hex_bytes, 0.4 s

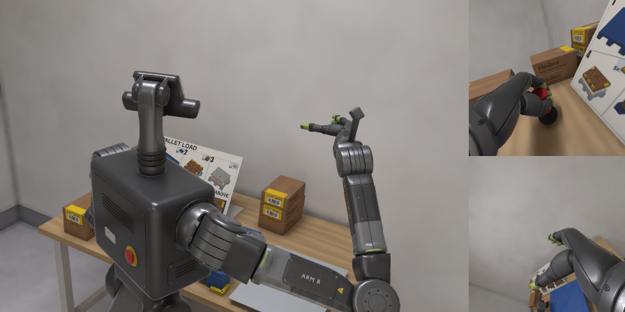R 249 441 1203, -62 3 78, 78 2 62, 96, tips 15 -12 123, 21 106 124, 4 106 125, -13 107 122, -28 104 102. L -329 1040 1787, 0 86 51, 83 29 -48, 3, tips 22 -48 120, 23 -62 122, 5 -70 123, -9 -30 85, -18 -32 68. Base. Camera 1832, 2 41 91, 100 -5 0

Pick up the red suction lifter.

8017FC8008008008000008008008008008008008008008008008008008008008009267395A5800800800FFF800800800800800800800800800800800800800800800800800800
